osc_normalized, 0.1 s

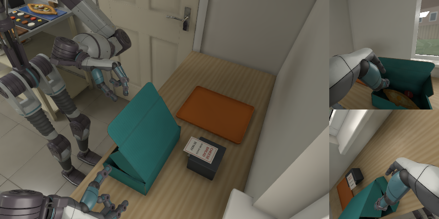R 688 -295 153, 4 94 -35, 57 -31 -76, 71, tips 21 -4 153, 21 120 155, 9 54 93. L 533 -28 250, 64 -27 -71, -71 -55 -43, 11, tips 22 -36 153, 23 -81 155, 9 -55 93. Base. Camera 919 -466 783, -28 61 -74, 89 45 3

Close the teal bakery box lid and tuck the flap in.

[0.065, 0.023, -0.009, 0.036, 0.046, 0.093, -0.20, 0.000, 0.000, 0.000, 0.000, 0.000, 0.000, 0.000, 0.000, 0.000, 0.028, -0.093, 0.051, 0.096, 0.002, -0.055, 0.81, 0.000, 0.000, 0.000, 0.000, 0.000, 0.000, 0.000, 0.000, 0.000, 0.000, 0.000, 0.000]
